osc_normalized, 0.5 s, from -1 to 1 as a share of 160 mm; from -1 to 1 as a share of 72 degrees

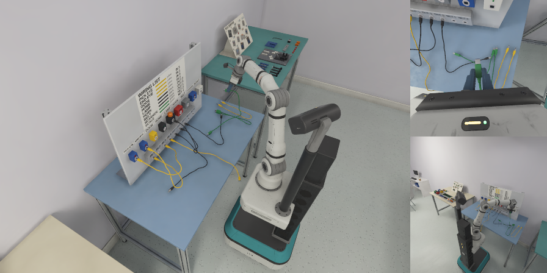R 502 -298 301, 33 9 -94, 24 -97 -1, 14. Base. Camera -20 948 1254, 34 -60 -72, -87 -49 0

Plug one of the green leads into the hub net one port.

[0.002, -0.183, 0.705, -0.001, -0.014, -0.341, 1.00, 0.000, 0.000, 0.000]
